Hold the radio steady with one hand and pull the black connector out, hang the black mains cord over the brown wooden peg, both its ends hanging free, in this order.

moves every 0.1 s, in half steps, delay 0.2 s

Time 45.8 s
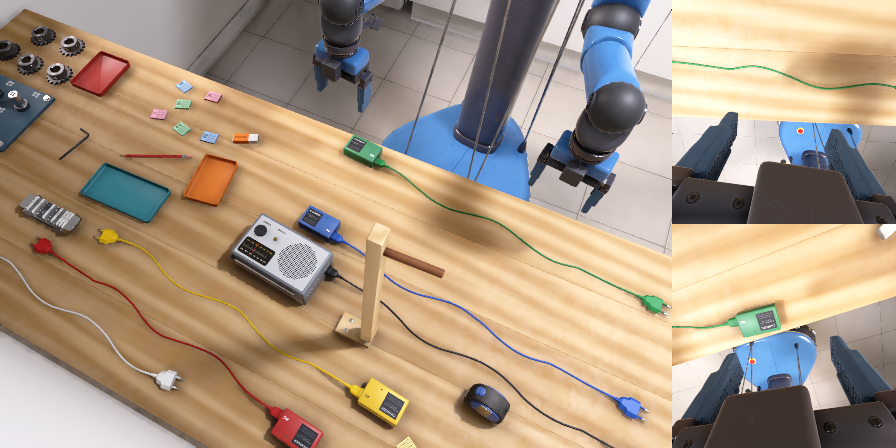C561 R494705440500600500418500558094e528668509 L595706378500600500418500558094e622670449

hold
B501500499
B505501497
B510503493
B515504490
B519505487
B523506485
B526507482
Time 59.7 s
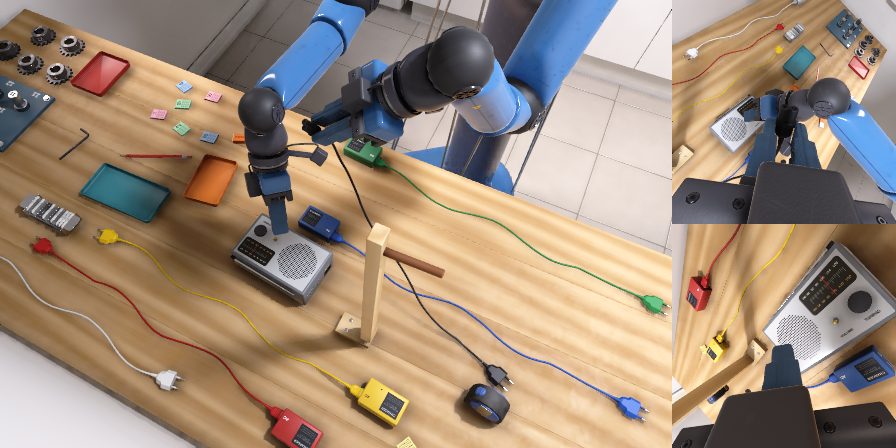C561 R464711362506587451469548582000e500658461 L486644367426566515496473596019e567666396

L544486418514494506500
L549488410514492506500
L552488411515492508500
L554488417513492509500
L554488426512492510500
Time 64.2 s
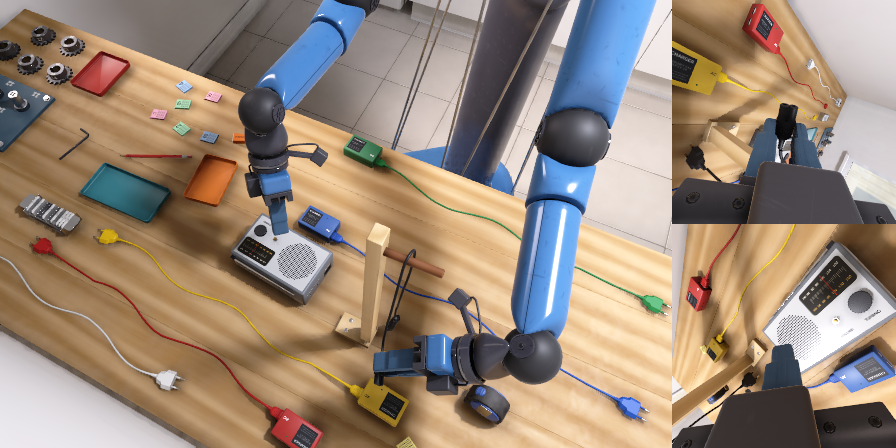C561 R465711362506587451469548582000e500658461 L508705299419558509442419504019e579652368

L516550519513486495500
L515546517513486495500
L512538514512488496500
L510528511510492497500
L507522510505494497500
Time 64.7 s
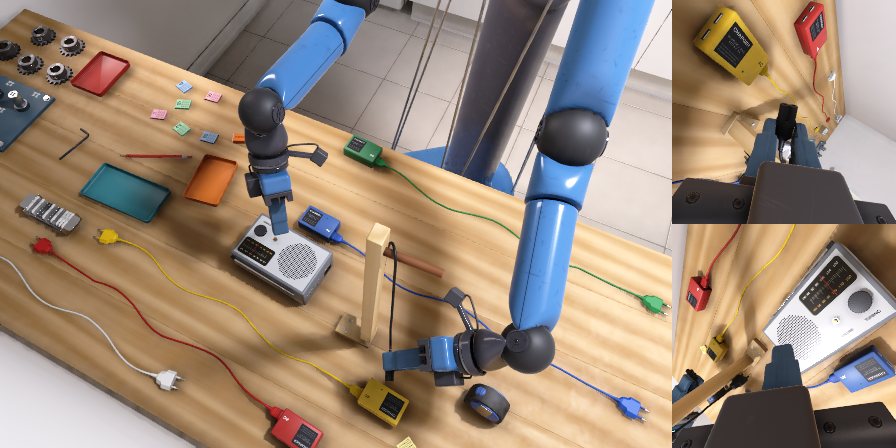C561 R465711362506587451469548582000e500658461 L513720304421561506439423483019e581656372

L504514504504496498500
hold
hold
hold
hold
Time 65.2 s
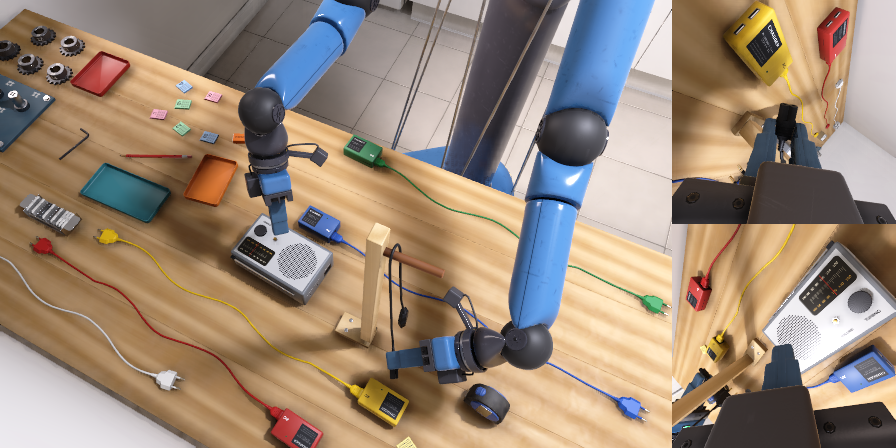C561 R465711362506587451469548582000e500658461 L515725305422562506439425476019e581657373

hold
L501500502
L504498504
L504496504
hold
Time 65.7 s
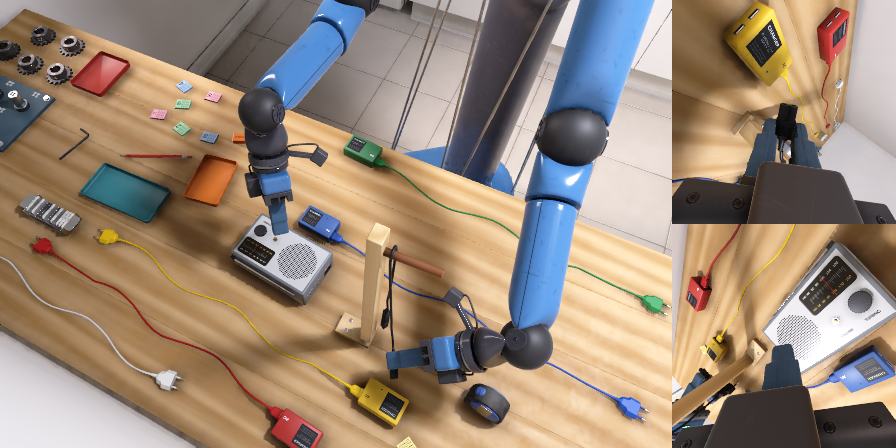C561 R464711362506587451469548582000e500658461 L515725306422562506439425476019e582658374

hold
hold
hold
hold
hold
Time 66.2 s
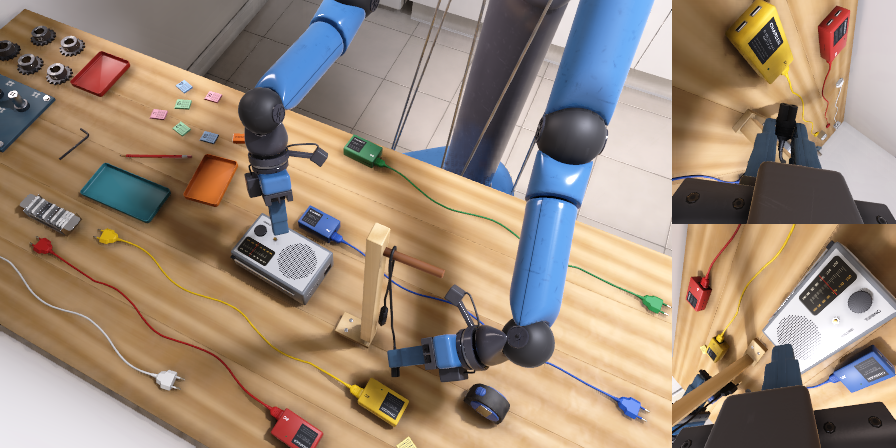C561 R465711362506587451469548582000e500658461 L515724306422562506439425476019e582658374

hold
hold
hold
hold
hold
